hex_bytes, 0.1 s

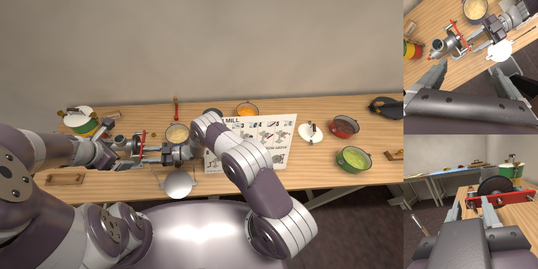R -245 690 360, -100 1 -6, -6 -5 100, 44. L -275 522 275, 10 90 42, 76 20 -61, 94. Base. Head -3 56. Camera 864, 0 83 56, 100 0 0

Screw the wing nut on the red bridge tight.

8008008007FA809533889800800800800800800000800800800800800
